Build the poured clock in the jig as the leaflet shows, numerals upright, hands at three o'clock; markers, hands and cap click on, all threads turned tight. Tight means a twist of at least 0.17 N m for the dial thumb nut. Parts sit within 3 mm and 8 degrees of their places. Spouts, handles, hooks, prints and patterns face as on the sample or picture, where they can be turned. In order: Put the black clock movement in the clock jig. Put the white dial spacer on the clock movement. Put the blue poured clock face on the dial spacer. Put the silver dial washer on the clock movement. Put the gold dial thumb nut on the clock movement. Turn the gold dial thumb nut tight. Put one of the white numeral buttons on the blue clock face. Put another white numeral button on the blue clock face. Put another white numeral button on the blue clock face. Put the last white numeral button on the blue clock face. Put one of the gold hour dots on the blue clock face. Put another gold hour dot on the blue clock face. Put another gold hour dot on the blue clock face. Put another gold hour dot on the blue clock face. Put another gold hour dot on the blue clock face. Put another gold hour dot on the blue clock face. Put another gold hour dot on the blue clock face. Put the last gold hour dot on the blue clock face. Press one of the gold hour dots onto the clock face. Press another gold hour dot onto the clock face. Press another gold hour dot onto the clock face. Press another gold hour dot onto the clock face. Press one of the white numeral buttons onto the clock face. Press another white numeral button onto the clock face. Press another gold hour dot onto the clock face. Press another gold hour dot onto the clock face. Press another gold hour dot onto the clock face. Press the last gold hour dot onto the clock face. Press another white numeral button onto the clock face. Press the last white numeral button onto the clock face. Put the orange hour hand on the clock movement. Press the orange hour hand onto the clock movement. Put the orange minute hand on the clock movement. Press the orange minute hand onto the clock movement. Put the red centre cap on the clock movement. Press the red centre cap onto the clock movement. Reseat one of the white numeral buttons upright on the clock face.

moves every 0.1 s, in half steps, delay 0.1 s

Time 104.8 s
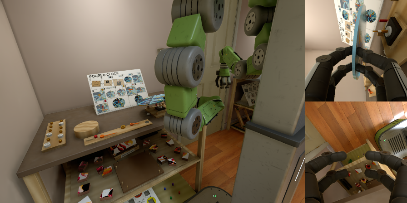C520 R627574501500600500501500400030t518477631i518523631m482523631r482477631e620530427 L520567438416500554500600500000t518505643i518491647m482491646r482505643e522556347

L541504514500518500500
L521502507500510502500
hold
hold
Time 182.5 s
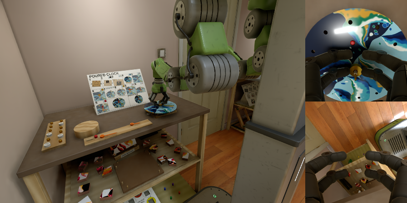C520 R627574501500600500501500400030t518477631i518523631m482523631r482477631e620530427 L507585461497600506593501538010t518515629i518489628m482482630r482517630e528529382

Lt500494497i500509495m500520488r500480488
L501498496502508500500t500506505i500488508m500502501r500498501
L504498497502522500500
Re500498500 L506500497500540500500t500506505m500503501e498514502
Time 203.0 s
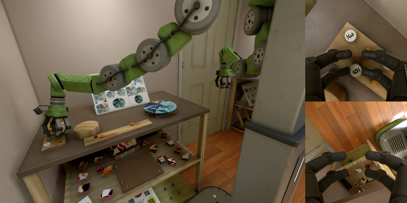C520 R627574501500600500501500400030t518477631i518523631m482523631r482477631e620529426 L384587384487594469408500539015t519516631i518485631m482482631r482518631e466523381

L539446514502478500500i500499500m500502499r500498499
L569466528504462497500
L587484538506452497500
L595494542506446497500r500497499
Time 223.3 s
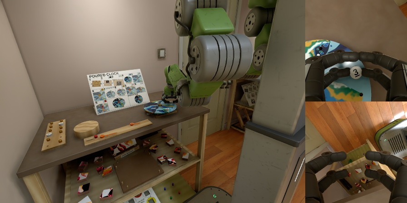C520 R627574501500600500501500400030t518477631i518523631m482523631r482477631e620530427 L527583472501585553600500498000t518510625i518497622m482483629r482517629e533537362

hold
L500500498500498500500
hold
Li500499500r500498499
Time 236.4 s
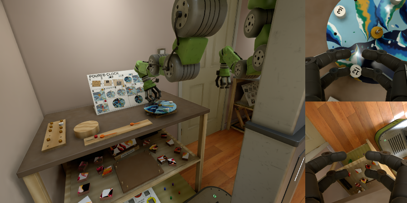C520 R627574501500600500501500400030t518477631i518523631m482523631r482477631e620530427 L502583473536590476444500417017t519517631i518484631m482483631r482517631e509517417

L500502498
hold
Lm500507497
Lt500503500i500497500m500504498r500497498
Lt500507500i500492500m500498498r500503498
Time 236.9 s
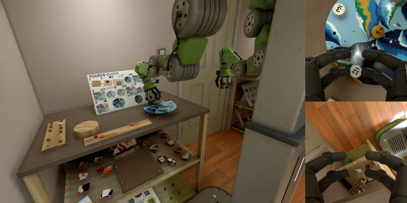C520 R627574501500600500501500400030t518477631i518523631m482523631r482477631e620530427 L502584473536590476444500417017t519517631i518484631m482483631r482517630e509518417

Lm500497498r500504498
Lm500496499r500505499
Lm500496500r500504500
Lm500496502r500504502
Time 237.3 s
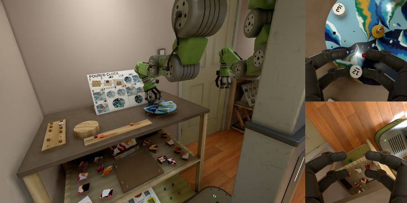C520 R627574502500600500501500400030t518477631i518523631m482523631r482477631e620530427 L502584473536590475444500417031t519523631i518477631m482481629r482520629e509518417

hold
Lm500498501
hold
hold
L501486496505500505500
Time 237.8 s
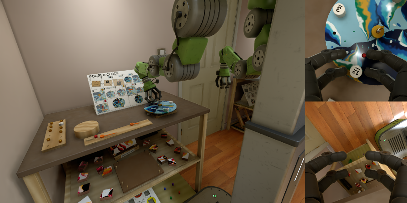C520 R627574501500600500501500400030t518477631i518523631m482523631r482477631e620530427 L502584473536590476444500417032t519524631i518476631m482477630r482524630e509518417

L499472496508498511500
L489464492506486511500
L474464486505472509500
L454474479503454504500
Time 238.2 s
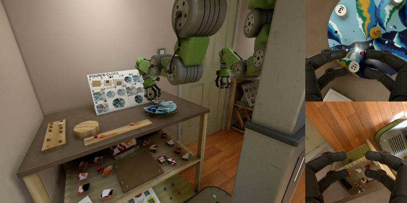C520 R627574501500600500501500400030t518477631i518523631m482523631r482477631e620530427 L500578472531593482451500413032t519524631i518476631m482476630r482524631e511517413

L440486475500440500500
L435494473500434498500
L433494474500434498500
L431492474500434498500
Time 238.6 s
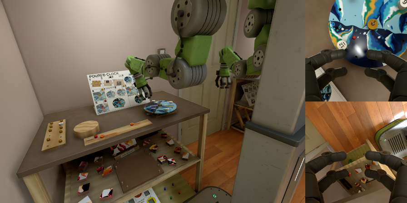C520 R627574501500600500501500400030t518477631i518523631m482523631r482477631e620530427 L488576468536593498493500400032t519524631i518476631m482476630r482524631e507517405

L431492474500434498500e481508464
L431494474502434498500e483510464
L427494472502434498500e483508464
L423494473502434498500e483506466
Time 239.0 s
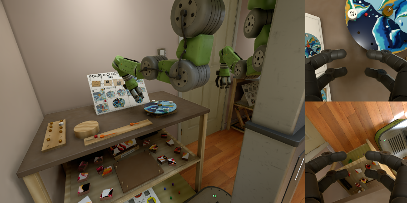C520 R627574501500600500501500400030t518477631i518523631m482523631r482477631e620530427 L474574464535593514536500407032t519524631i518476631m482476630r482524631e503518396

L423496471502434498500e485508468
L421496469504434497500e487508468
L418498468506434497500e489508469
Re500498502 L416496468506434497500e490512471
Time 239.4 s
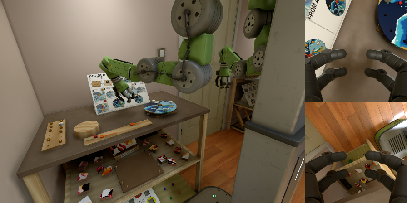C520 R627574501500600500501500400030t518477631i518523631m482523631r482477631e620530427 L454574457524591533581500441032t519524631i518476631m482476630r482524631e499519389

L416498466506434499500
L414498464506434501500
L414498464506434501500
L414498464506434501500
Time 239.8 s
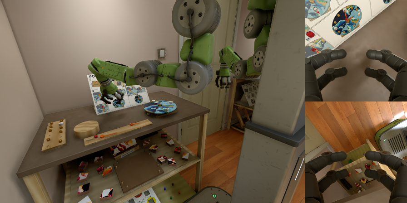C520 R627574501500600500501500400030t518477631i518523631m482523631r482477631e620530427 L435573450506589545599500487032t519524631i518476631m482476630r482524631e497521383

L413498462506434501500
L413500462507434503500
L413502462507434505500
L412502463507434505500
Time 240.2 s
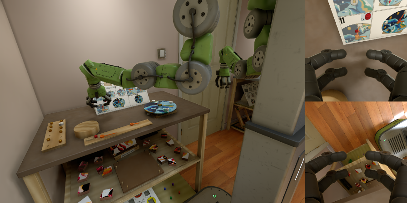C520 R627574501500600500501500400030t518477631i518523631m482523631r482477631e620530427 L415573442483587546593499536032t519524631i518476631m482476630r482524631e495523379

L412502463505432505500
L412502463505432507500
L412504463505434509500
L410506463503434510500
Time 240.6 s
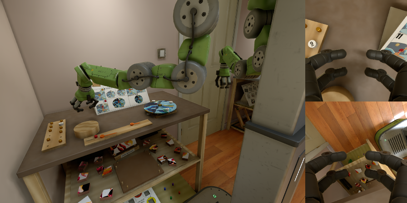C520 R627574501500600500501500400030t518477631i518523631m482523631r482477631e620530427 L394574434459584535564499577032t519524631i518476631m482476630r482524631e491523379

L410506463501434510500
L412506463501432510500
L414508464501434510500
L423512469500440510500
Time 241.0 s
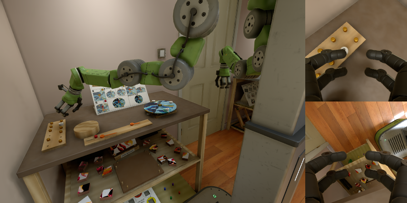C520 R627574501500600500501500400030t518477631i518523631m482523631r482477631e620530427 L376576425444581515525499597032t519524631i518476631m482476630r482524631e482520384

L435516473497448509500
L461520484499468506500
L487522494499486504500
L502516498
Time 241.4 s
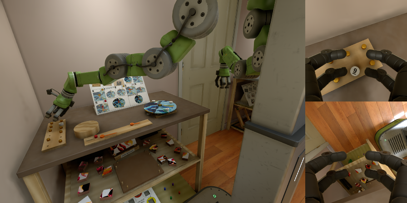C520 R627574501500600500501500400030t518477631i518523631m482523631r482477631e620530427 L361581419438578493488499599032t519524631i518476631m482476630r482524631e469514391

hold
hold
hold
L502498500
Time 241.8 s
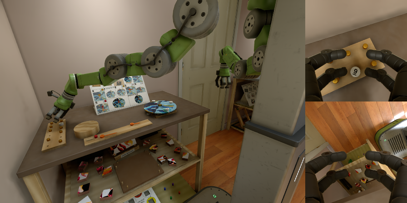C520 R627574501500600500501500400030t518477631i518523631m482523631r482477631e620530427 L361582419438578492487500599032t519524631i518476631m482476630r482524631e468514391

hold
L504504499e496490503
L506514499
L504520499
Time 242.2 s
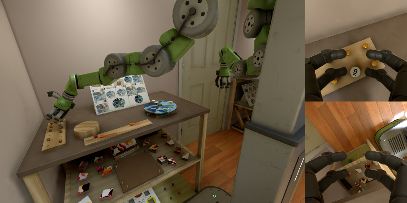C520 R627574501500600500501500400030t518477631i518523631m482523631r482477631e620529427 L361583419438578492487500599032t519524631i518476631m482476630r482524631e468513392

L504522497
L502520498
L502520498
L502510500
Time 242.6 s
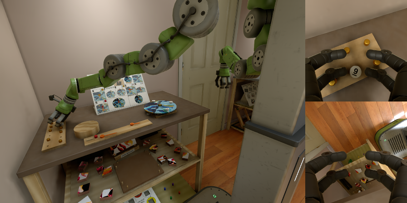C520 R627574501500600500501500400030t518477631i518523631m482523631r482477631e620529427 L362588419438578492487500599032t519524631i518476631m482476630r482524631e467514392

L504504499
hold
hold
Lt499495500i500505500m500505500r500495500
hold
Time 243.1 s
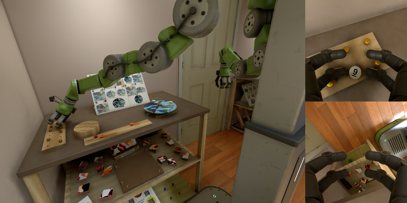C520 R627574501500600500501500400030t518477631i518523631m482523631r482477631e620529427 L362589419438578492487500599032t519524631i518476631m482476630r482524630e466514392

Lt500495500i500505500
L504498497i500505500m500504500r500496500
Lt500498500i500503500
Lt500502500i500501499m500501500r500499500
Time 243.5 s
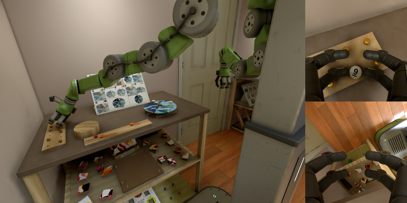C520 R627574501500600500501500400030t518477631i518523631m482523631r482477631e620529427 L362589419438578492487500599021t519518631i518481631m482481630r482519630e466514392

Lt500498498i500507496m500507497r500493497
Lt500493495i500515492m500515492r500485492
Lt500488493i500519489m500520488r500480488
Lt500492495i500512493m500517490r500483490
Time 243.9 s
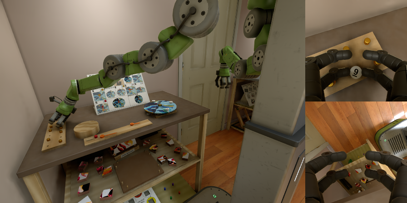C520 R627574501500600500501500400030t518477631i518523631m482523631r482477631e620529427 L362589419438578492487500599012t519516629i518488627m482483630r482517630e466514392

L504490497t500505504i500489506m500500501r500500501
L504478497r500500502
L508466501500502502500t500506505m500500502
L521460505500504502500i500494503
